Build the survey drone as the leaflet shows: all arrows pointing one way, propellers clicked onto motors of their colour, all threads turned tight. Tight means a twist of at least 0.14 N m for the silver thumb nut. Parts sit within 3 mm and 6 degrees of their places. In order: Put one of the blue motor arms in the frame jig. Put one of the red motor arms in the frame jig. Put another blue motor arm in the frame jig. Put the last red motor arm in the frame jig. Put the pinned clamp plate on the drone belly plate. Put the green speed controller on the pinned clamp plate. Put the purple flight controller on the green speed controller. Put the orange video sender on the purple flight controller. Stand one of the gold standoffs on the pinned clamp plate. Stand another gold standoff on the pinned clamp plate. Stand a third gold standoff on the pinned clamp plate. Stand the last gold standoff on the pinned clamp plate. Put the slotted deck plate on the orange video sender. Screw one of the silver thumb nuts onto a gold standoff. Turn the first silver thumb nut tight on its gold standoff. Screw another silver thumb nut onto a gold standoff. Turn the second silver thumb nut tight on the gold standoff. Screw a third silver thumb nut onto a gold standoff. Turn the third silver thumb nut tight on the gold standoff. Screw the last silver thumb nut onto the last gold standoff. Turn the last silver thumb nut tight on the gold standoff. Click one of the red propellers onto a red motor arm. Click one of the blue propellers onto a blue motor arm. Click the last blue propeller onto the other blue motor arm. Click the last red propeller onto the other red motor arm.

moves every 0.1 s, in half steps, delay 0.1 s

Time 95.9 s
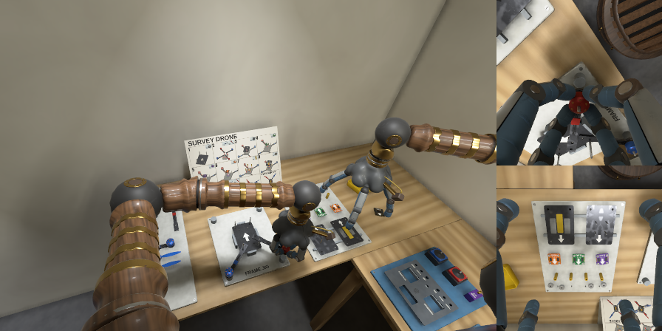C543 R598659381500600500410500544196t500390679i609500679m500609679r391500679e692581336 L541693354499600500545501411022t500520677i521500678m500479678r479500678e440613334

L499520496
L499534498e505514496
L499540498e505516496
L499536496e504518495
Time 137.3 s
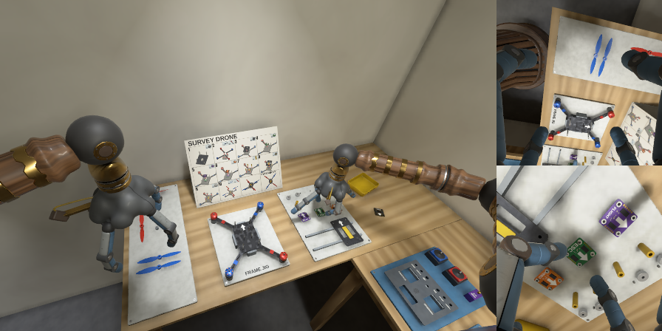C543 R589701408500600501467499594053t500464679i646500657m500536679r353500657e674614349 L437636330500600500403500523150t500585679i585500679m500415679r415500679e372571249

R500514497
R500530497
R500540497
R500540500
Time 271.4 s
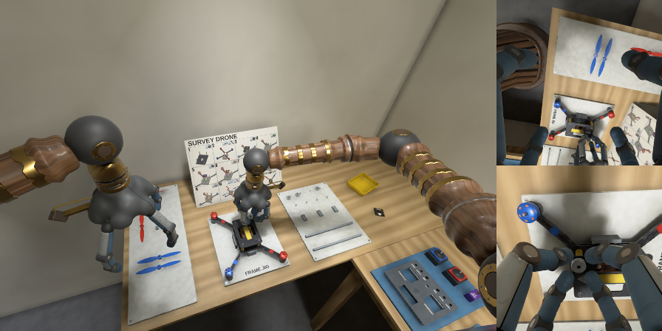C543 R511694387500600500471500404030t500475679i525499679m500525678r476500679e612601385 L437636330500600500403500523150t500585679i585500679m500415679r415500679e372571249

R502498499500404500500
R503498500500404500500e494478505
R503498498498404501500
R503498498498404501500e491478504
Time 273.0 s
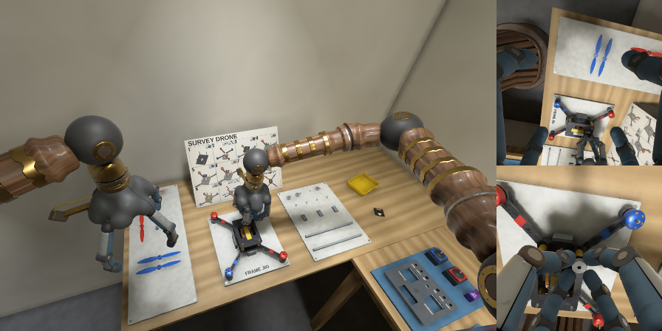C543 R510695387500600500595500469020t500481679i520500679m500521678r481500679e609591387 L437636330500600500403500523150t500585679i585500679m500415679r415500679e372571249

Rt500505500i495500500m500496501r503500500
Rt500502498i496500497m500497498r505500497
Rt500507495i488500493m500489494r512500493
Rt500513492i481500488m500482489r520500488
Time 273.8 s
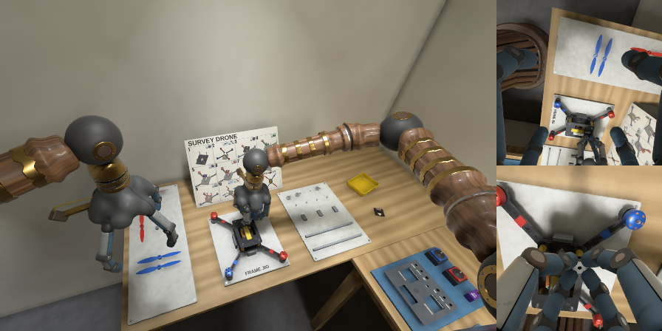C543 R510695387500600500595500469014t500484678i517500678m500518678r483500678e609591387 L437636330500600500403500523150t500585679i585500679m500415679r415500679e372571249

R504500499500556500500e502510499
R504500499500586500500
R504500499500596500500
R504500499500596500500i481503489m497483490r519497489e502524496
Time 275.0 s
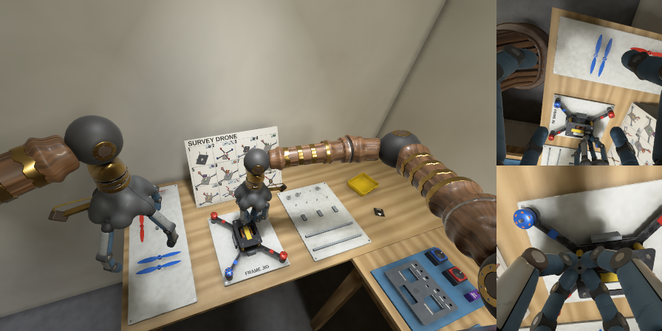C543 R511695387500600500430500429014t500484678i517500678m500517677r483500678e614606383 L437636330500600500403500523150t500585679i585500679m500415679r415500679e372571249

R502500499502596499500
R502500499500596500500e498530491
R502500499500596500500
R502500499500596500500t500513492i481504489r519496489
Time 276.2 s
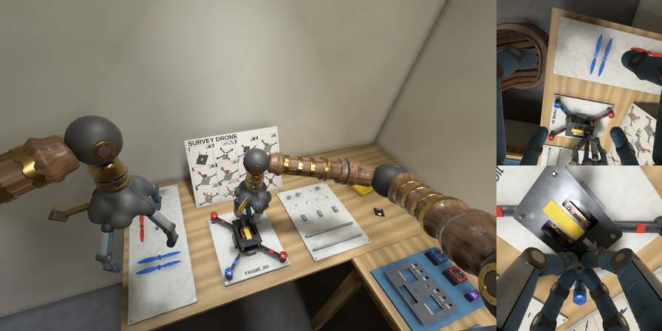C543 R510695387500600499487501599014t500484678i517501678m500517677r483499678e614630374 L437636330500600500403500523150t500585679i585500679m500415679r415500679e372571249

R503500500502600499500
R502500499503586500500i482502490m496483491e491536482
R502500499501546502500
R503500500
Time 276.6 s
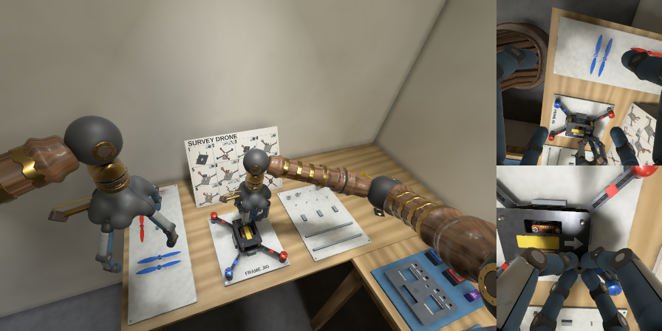C543 R510695387500600500544500590014t500484678i517500678m500517678r483500678e613638370 L437636330500600500403500523150t500585679i585500679m500415679r415500679e372571249

hold
hold
R502502499500542500500t500516491i479503487m496480488r523496486
R503502500500586500500t500517489i476503485m496478485r525496484e485538476
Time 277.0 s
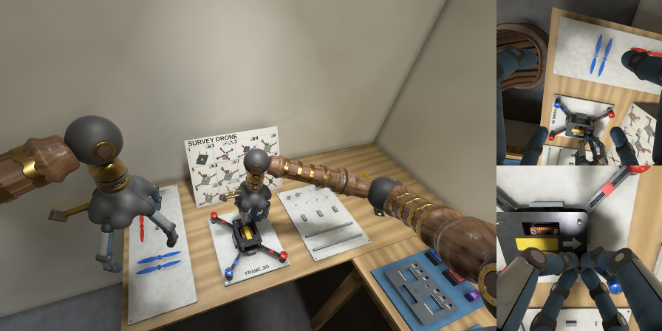C543 R510695387500600500555500583014t500484678i517500678m500517678r483500678e612640369 L437636330500600500403500523150t500585679i585500679m500415679r415500679e372571249

R503504500500600500500t500518489m496477485r526496484
R502504499502594499500e482542473
R503504498502558499500m496478486r526497483
R503504498500520500500
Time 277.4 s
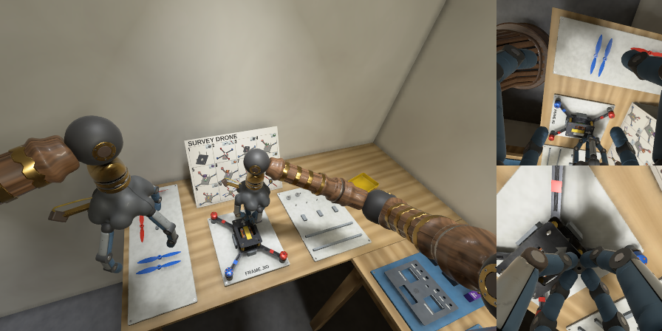C543 R511695387500600500594500535013t500484678i516499678m501516677r484500678e610648364 L437636330500600500403500523150t500585679i585500679m500415679r415500679e372571249

hold
Ri476505485m494478486r525495484
Rt500514492i481504489m496483490r520496488
R502498499t500505498i493501497m498494497r507498497
R502494499t500499500i501500500m500501500r499500500
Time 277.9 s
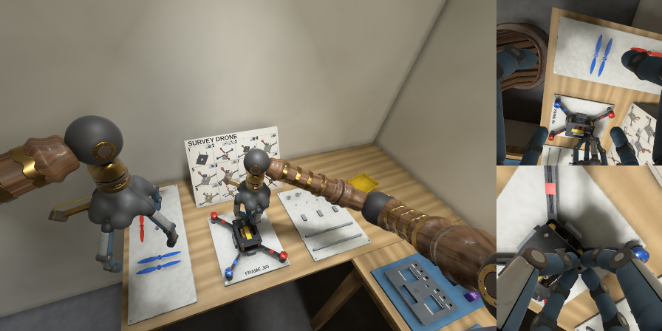C543 R510695387500600500594500534013t500484678i517499678m501517677r484500678e610648364 L437636330500600500403500523150t500585679i585500679m500415679r415500679e372571249

R503494500t500499500m500501500r499500500
Rt500498499i501500499m500501499r499500499
Rt500498499i502500499m500502499r499500499
Rt500494499i506501500m500506500r494499499
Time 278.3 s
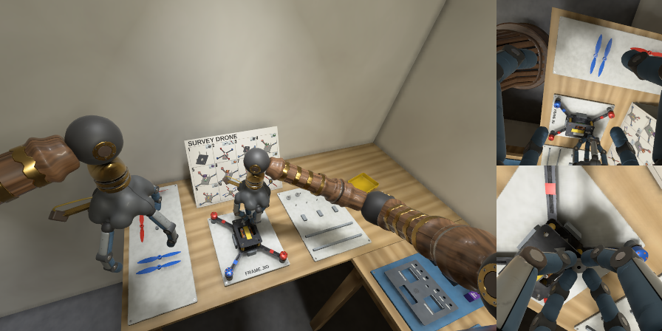C543 R511695387500600499594500534018t500481678i518498678m501519677r481501679e610648364 L437636330500600500403500523150t500585679i585500679m500415679r415500679e372571249

Rt500494501i506501501m499507502r493499500
Rt500495501i505501501m499505502
R503498498500494500500t500496501i505501501m499504501r495500501
R503498498500458500500t500497500i504501500m499504500
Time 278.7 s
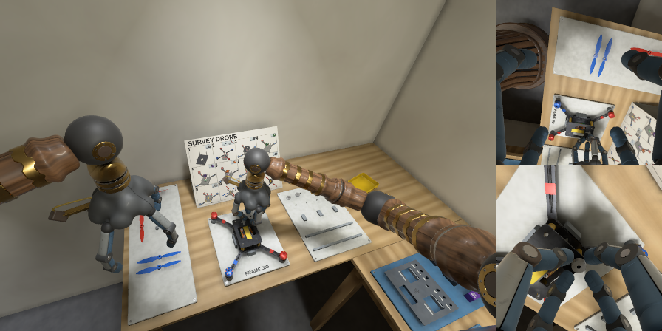C543 R511694387500600500594500534030t500475679i524499678m501525678r475500678e610648364 L437636330500600500403500523150t500585679i585500679m500415679r415500679e372571249

R502498499500418500500t500497500e510458527
R502500499500402500500i502500500r499500500
R502498499500402500500r499500500e511452532
R502498499498402501500
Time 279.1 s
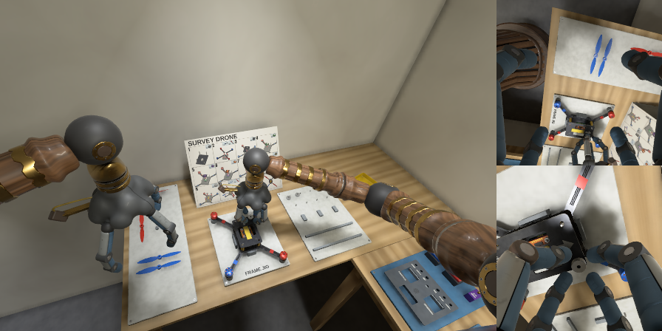C543 R511695387501600500558500582037t500472679i528500678m500528678r472500679e612638370 L437636330500600500403500523150t500585679i585500679m500415679r415500679e372571249

R503498500498400501500e509452526
R503498498498400501500
R503498498500400500500e504456522
R503498498500402500500
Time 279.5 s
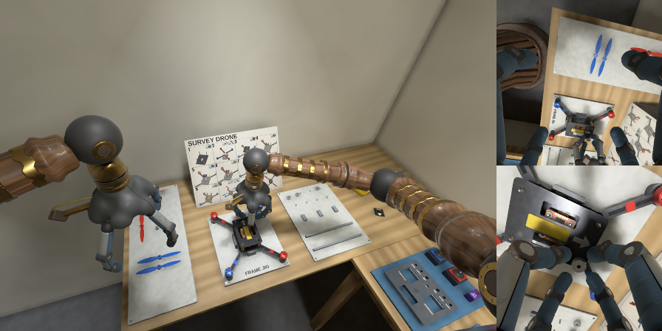C543 R510695387500600500485500599037t500472679i528500679m500528678r472500679e614628375 L437636330500600500403500523150t500585679i585500679m500415679r415500679e372571249

R503498500498402501500e500458520
R502498499498400501500
R502498499500400500500e498460517
R502498499500404500500
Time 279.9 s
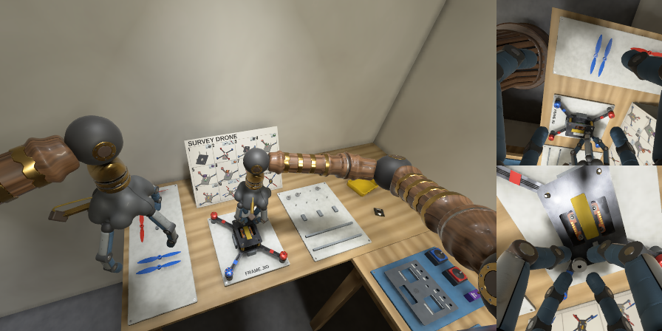C543 R510694387500600500421500561037t500472679i528500679m500528678r472500679e614619379 L437636330500600500403500523150t500585679i585500679m500415679r415500679e372571249

R503500498500406500500e495464514
R503500498498406501500
R503500500498408501500
R503500500500438500500e496478508
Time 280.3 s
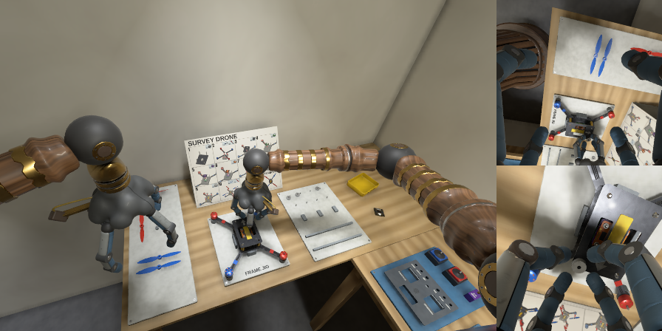C543 R510695387500600500400500492037t500472679i528500679m500528678r472500679e614612382 L437636330500600500403500523150t500585679i585500679m500415679r415500679e372571249

R504498499500476500500
hold
hold
R502500499t500501500i499500500r502500500
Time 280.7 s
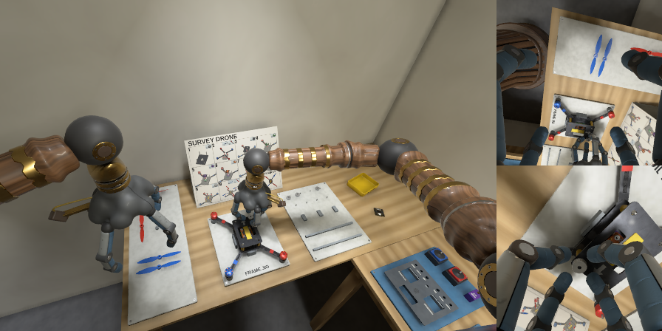C543 R511695387500600500404500473037t500472679i528500679m500528678r472500679e614610382 L437636330500600500403500523150t500585679i585500679m500415679r415500679e372571249

Rt500505500i496500500m500496500r505500500
R502500499
R502500499500506500500t500505500i496500500r505500500
R503500498500532500500t500505500i495500500m500496500r505500500
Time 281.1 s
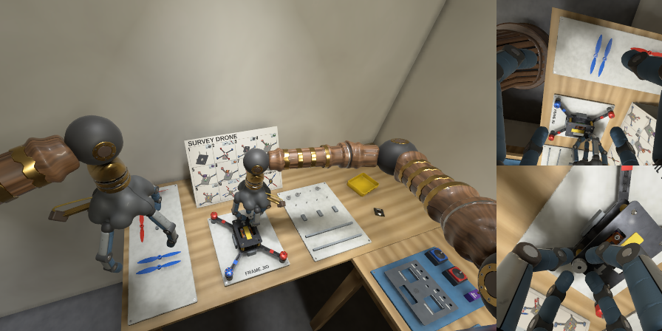C543 R510695387500600500403500475029t500476679i524500679m500525678r476500679e614611382 L437636330500600500403500523150t500585679i585500679m500415679r415500679e372571249

R503502498500560500500t500505500m500496500r505500500
R502502499501574502500t500505500i495500500r505500500e498528491
R503504500502576499500t500505500i496500501m500496501r506500500
R502504499500576500500t500499500i496501501m500496501r506500500
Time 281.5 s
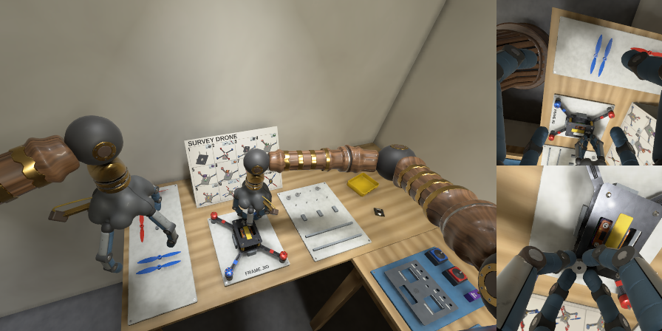C543 R511695387500600500403500526020t500482679i519499678m500521678r481500679e614616380 L437636330500600500403500523150t500585679i585500679m500415679r415500679e372571249

R502504499500570500500i502501500m500496500r501500499e497528490
R502506499500544500500m500495500
R502506499t500508497i494503497m498496497r508498496
Rt500515493i483502492m498487492r518499491
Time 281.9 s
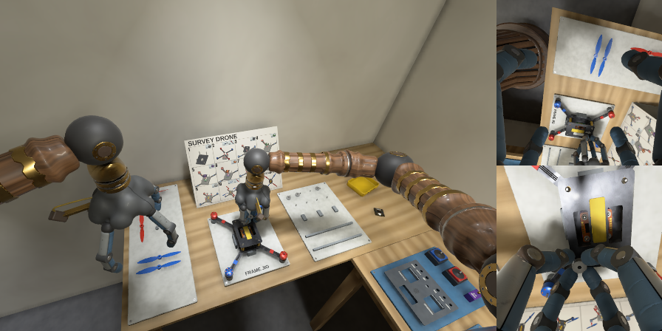C543 R510695388500600499418500557020t500478680i520499678m503517679r483500679e615620379 L437636330500600500403500523150t500585679i585500679m500415679r415500679e372571249

Rt500522489i474501486m497479486r526500485
R500504497502508499500t500522488i474501485m498476485r526499484
R500504497502544499500m497476485
R500504497501580502500e498534487
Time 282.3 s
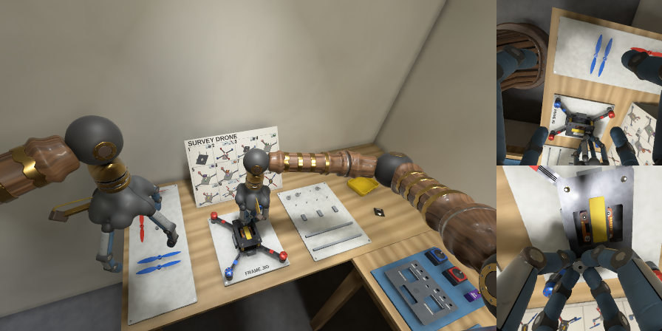C543 R511695388501600500426501567018t500479681i520497679m506517678r488503678e614621378 L437636330500600500403500523150t500585679i585500679m500415679r415500679e372571249

R498504494500598503500m494477486
R493506490500598503500
R494510492500562500500t500513493m495481489r514496491
R495514496500522500500t500508495i478510487m495484490
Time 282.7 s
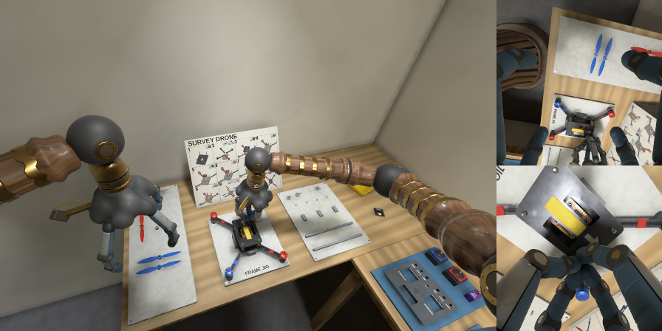C543 R511694388500600500478500598003t500490675i516490678m505513676r492505675e614629375 L437636330500600500403500523150t500585679i585500679m500415679r415500679e372571249

Rt500509495i477510486m495482489r516495489e494502499
Rt500509494m495482488r517495488
hold
Ri477508486m496482489r516496489
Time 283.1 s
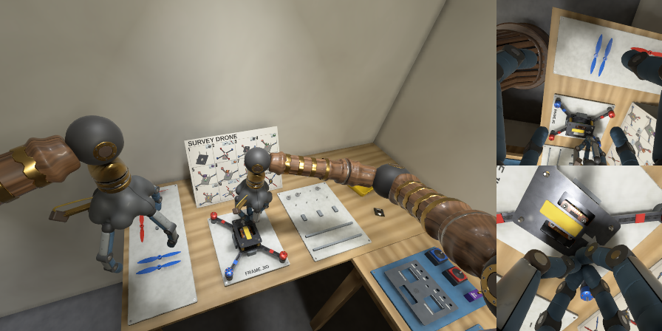C543 R511694388500600500479500598003t500490675i516490678m505513676r492505675e614628375 L437636330500600500403500523150t500585679i585500679m500415679r415500679e372571249

R495506496t500503497i484507490m496490493r508496494
R495500496t500491501i500507497m496504499r492496500
R496498498t500482504i511507501m496515503r481496504
Rt500482505i514507503m496516504r480496504
Ri512505503r485498504
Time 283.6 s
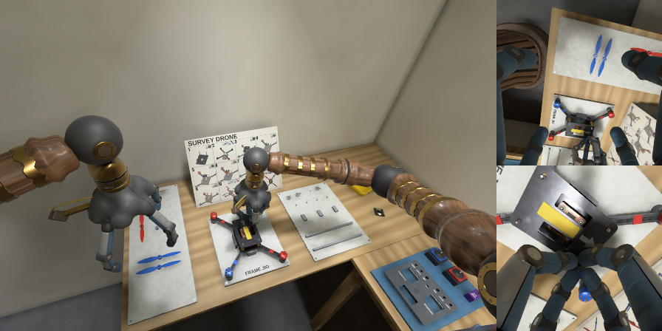C543 R510694388500600500480500598028t500475678i523497677m501523677r478501677e614629375 L436636330500600500403500523150t500585679i585500679m500415679r415500679e372571249

hold
hold
hold
R502502499500460500500
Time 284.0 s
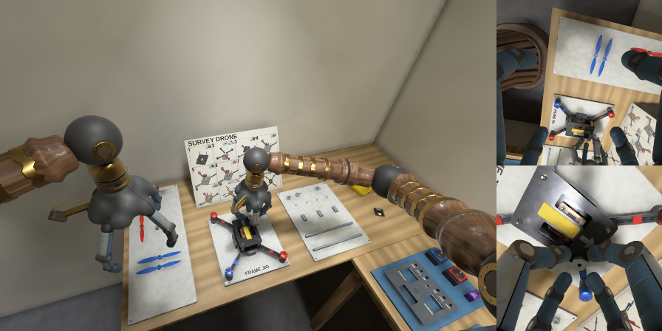C543 R511694387500600500480500598038t500471679i529500679m500529679r471500679e614629375 L437636330500600500403500523150t500585679i585500679m500415679r415500679e372571249

R502504499500418500500e499466516
R503502498500404500500
R503500498500404500500e499460518
R503500498500404500500
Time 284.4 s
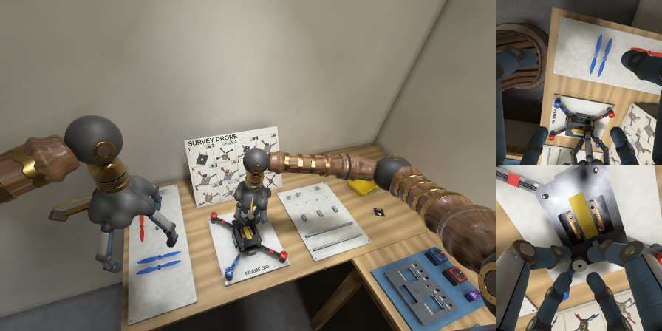C543 R510695387500600500423500564038t500471679i529500679m500529679r471500679e614621379 L437636330500600500403500523150t500585679i585500679m500415679r415500679e372571249

R503498500500404500500
R502498499498404501500e495462514
R502500499498404501500
R503500498500408500500
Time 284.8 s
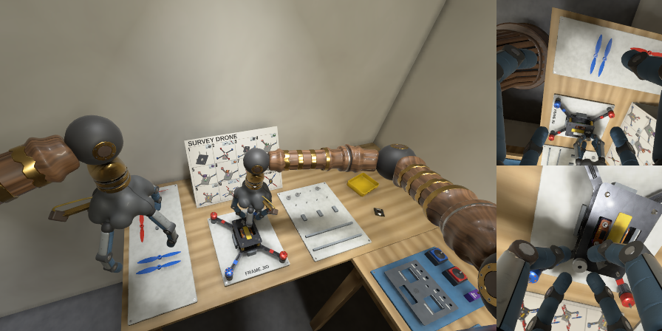C543 R510695387500600500400500495038t500471679i529500679m500529679r471500679e614613382 L437636330500600500403500523150t500585679i585500679m500415679r415500679e372571249

R503500498500438500500
R502498499500476500500
R503498500
hold
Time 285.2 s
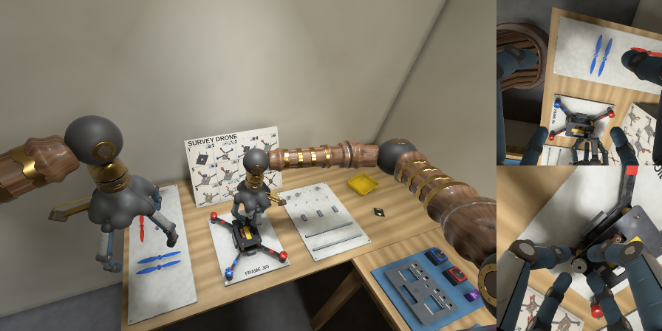C543 R510695387500600500406500467038t500471679i529500679m500529679r471500679e614610382 L437636330500600500403500523150t500585679i585500679m500415679r415500679e372571249

Rt500502500i498500500m500498500r502500500
R502500499t500506500i495500500m500495500r505500500
R502502499
Rt500506500i495500500m500495500r506500500
R503500498500502500500t500506500i495500500m500495500r506500500
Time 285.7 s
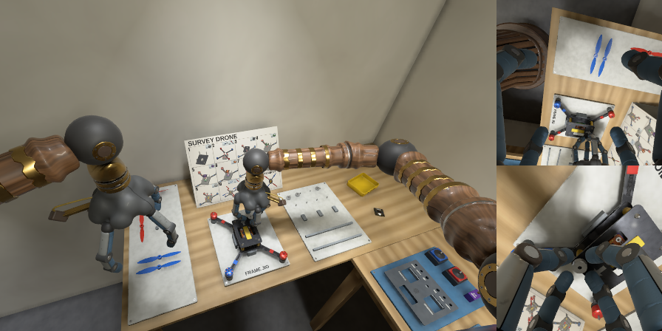C543 R510695387500600500405500467027t500477679i524500679m500524679r476500679e614611382 L437636330500600500403500523150t500585679i585500679m500415679r415500679e372571249

R503500498500526500500t500506500i495500500m500495500r506500500e499506498
R503502500500556500500t500506500i495500500m500495500r506500500
R503504500500572500500t500506500i495500500m500495500r506500500e501526492
R503506498500576500500t500501499i498500500m499500500r506500499
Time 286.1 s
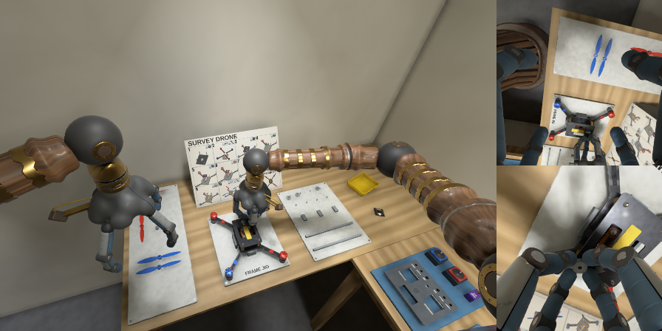C543 R510695387500600500400500502018t500482680i519499679m501519679r482500680e614614381 L437636330500600500403500523150t500585679i585500679m500415679r415500679e372571249

R502506499500576500500t500505497i496502498m498496498r505499497
R502506499500574500500t500511493i487503492m496486492r514499491e497530490
R502506499502550499500t500517490i479504487m497478487r522499485
R502504499502520499500t500519489i476504485m497476485r524498484
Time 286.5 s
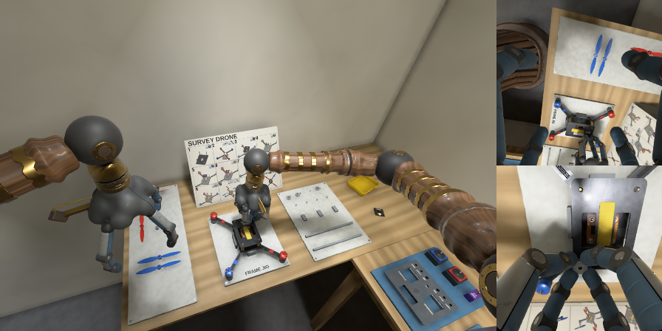C543 R511695388500600500413500550015t500483679i518497678m503518678r485502678e614619379 L437636330500600500403500523150t500585679i585500679m500415679r415500679e372571249

Rr521497487
Ri476505486m494476486r520496488
Rt500516491i479504488m496479488r517497490
Rt500507497i491502496m498491496r507499496
Rt500499500i501500500m500501500r500500499
Rr499500500
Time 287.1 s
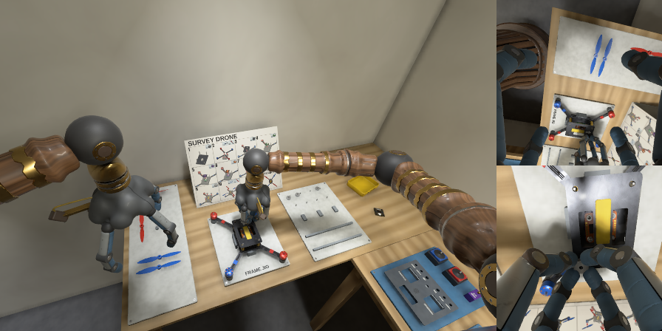C543 R511695388501600500414501551017t500482680i519496678m504518678r484502678e614619379 L437636330500600500403500523150t500585679i585500679m500415679r415500679e372571249

Rt500498500i502501500m500502500r499500500
Rt500498499i503501500m500503500r498500499
Rt500495499i506501500m500506500r496500499
Rt500492499i510503501m498510501r491499500
Rt500494500i511504502m496511502r492499501
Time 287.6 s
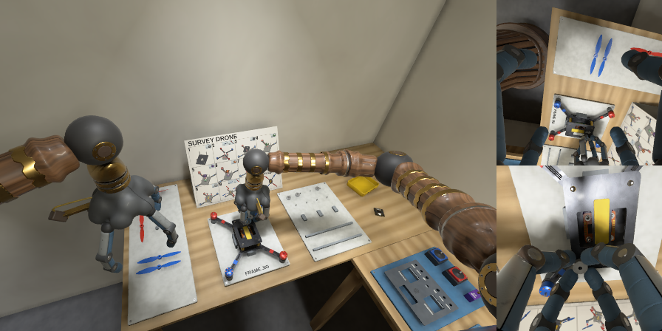C543 R510696388500600500414500552025t500477679i522497677m504522677r480502677e614619379 L437636330500600500403500523150t500585679i585500679m500415679r415500679e372571249

Ri510504503m495511503
Rt500497500i511504503m497508502r495499501
R499490498500498500500t500495500i514503503m499504500r494499501
R496476498500496500500t500496500i515503503m501500500
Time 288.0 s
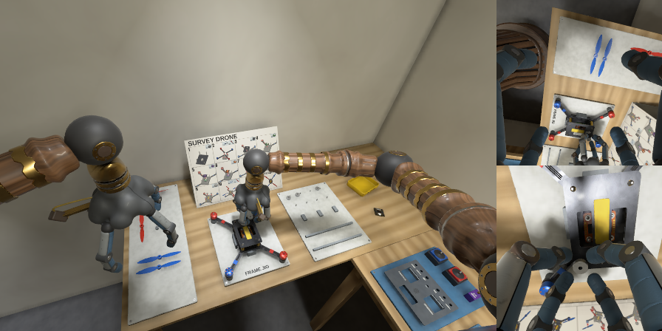C543 R510695388500600500414500551041t500472679i532501679m499532679r472500678e614619379 L437636330500600500403500523150t500585679i585500679m500415679r415500679e372571249

R478468501500486500500i505500501
R456468505501476502500i495498500
R428480511500462500500i492498499e428472517
R409496515500450500500i493499499e402470516
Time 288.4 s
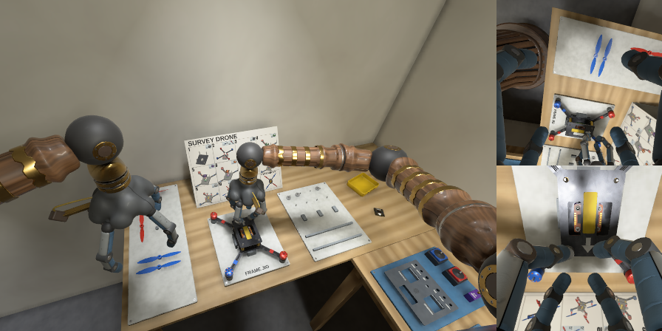C543 R501689389500600500406500535042t500469679i535500680m500531679r469500679e604614382 L437636330500600500403500523150t500585679i585500679m500415679r415500679e372571249

R402508516500448500500
R408514514501450502500
R424516512501458502500
R442514509501468502500
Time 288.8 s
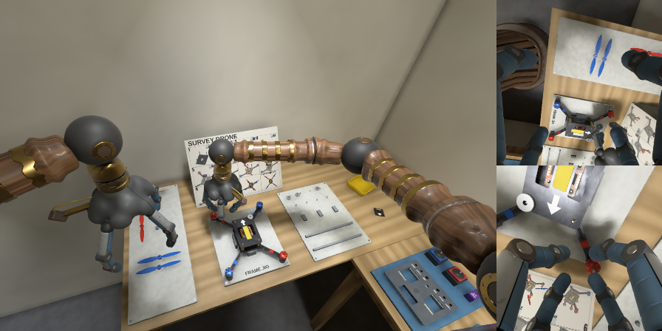C543 R480692393501600499400501498042t500469679i531500679m500531679r469500679e583611383 L436636330500600500403500523150t500585679i585500679m500415679r415500679e372571249

R461510504502478503500
R478506504502486503500e472496496
R491502502
R500500500501498502500
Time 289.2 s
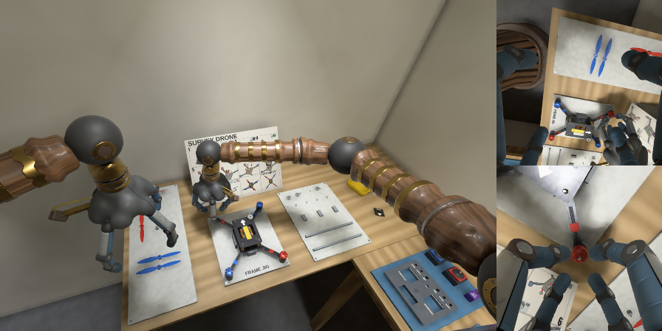C543 R473694394501600500401500486042t500469679i531500679m500531679r469500679e576610382 L437636330500600500403500523150t500585679i585500679m500415679r415500679e372571249

hold
R503498498
hold
hold
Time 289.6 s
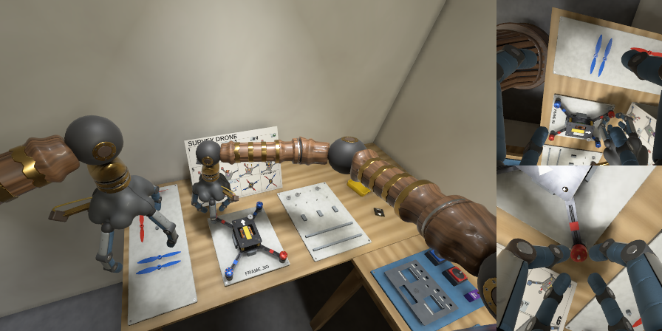C543 R473694394500600500401500486042t500469679i531500679m500531679r469500679e577610382 L437636330500600500403500523150t500585679i585500679m500415679r415500679e372571249

R504512499
R504528499
R504538499
R504540499
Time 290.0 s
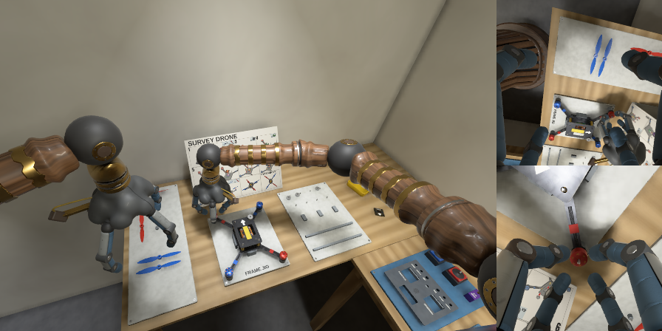C543 R474699394500600500401500486042t500469679i531500679m500531679r469500679e576613381 L437636330500600500403500523150t500585679i585500679m500415679r415500679e372571249

R504530499
R503518498
R502506499
hold
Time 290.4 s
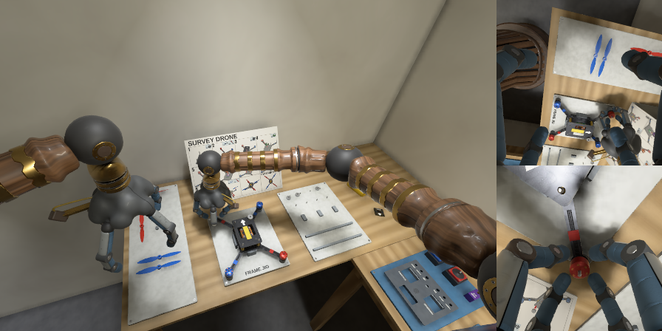C543 R474704394500600500401500486042t500469679i531500679m500531679r469500679e576616380 L437636330500600500403500523150t500585679i585500679m500415679r415500679e372571249

hold
Rt500503500i497500500m500496500r503500500
Rt500505500i495500500m500494500r505500500
Ri495500500r505500500
Rt500505500i495500500m500494500r506500500
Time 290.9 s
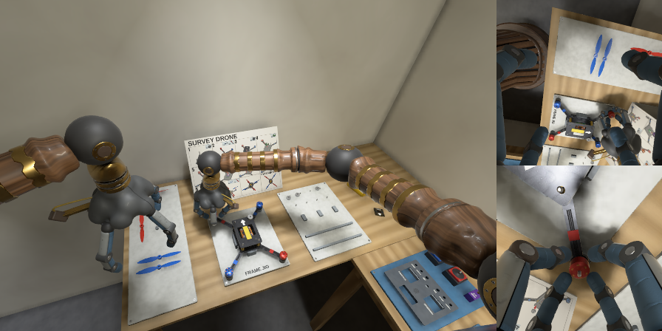C543 R474704394500600500401500486034t500474679i527500679m500527679r473500679e576616380 L437636330500600500403500523150t500585679i585500679m500415679r415500679e372571249

Rt500505500i495500500m500494500r506500500
Rt500505500i495500500m500494500r506500500
Rt500505500i494500500m500494500r506500500
Rt500501500i494500500m500499499r501500499
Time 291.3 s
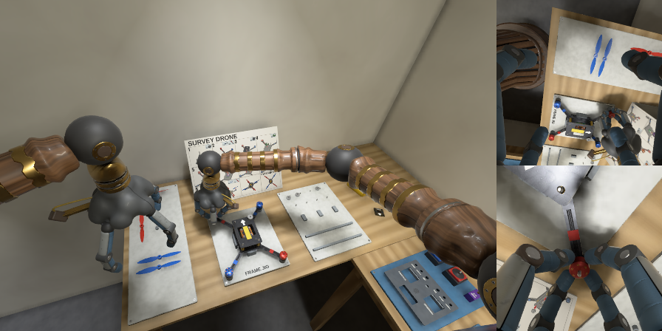C543 R474704394500600500401500486025t500478679i523500679m500522680r478500680e576616380 L437636330500600500403500523150t500585679i585500679m500415679r415500679e372571249

Rt500504498i494500497m500492496r507500497
Rt500511493i484500490m500481489r518500490
Rt500515492i480500487m500476487r523500487
Rt500514492
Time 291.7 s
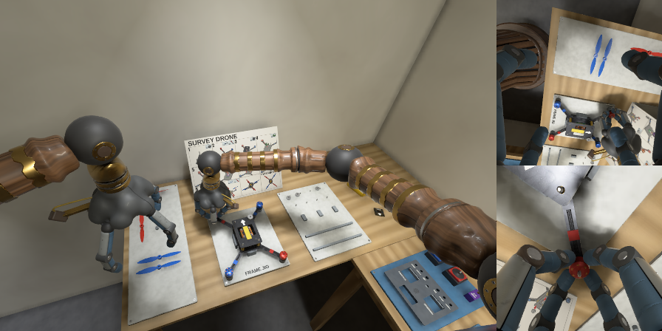C543 R474704394500600500401500486022t500480678i521500679m500521679r479500679e576616380 L437636330500600500403500523150t500585679i585500679m500415679r415500679e372571249

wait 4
R503496498
hold
hold
R502496496500496500500
R500496493500492500500e488492501
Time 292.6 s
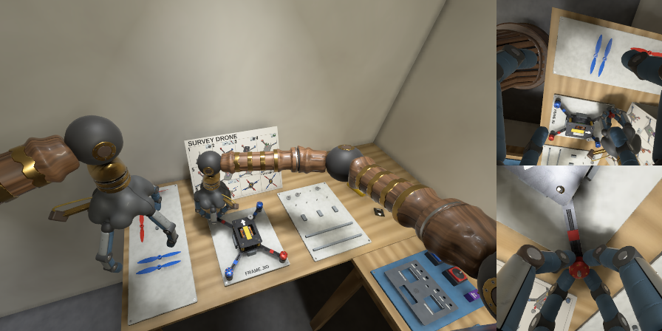C543 R474704394500600500401500485022t500480678i521500678m500521679r479500679e576616380 L437636330500600500403500523150t500585679i585500679m500415679r415500679e372571249

hold
Rt500515492i479500488m500477487r523501487
Rt500517491i477500486m500474485r525501485
Rt500519489i474500483m500472482r528501482
Ri473500482m500470481r529501481
R501498494500496500500i473499483
R501498494500494500500
